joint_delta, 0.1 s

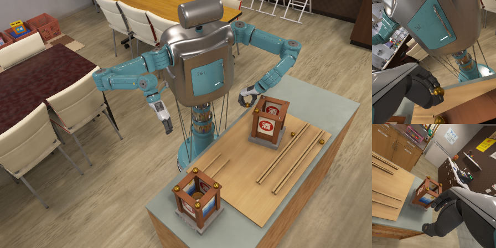R joints 108 89 -88 131 75 -74 44, 400 -361 1156, 0 0 -100, 100 0 0, 46, tips 15 16 124, 21 77 125, 5 77 125. L joints 84 37 -81 101 116 -80 -71, 376 98 1059, 1 -1 -100, 66 75 0, 16, tips 15 -28 124, 23 -61 125, 6 -57 125. Torso joints 382. Base. Camera 1279 -565 2101, -65 22 -73, 42 90 -10

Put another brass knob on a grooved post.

R502499502500502497500501t500499500i500500500m500500500 L514569515518544426423485t502480494i498511496m499509496 T498 B500500500
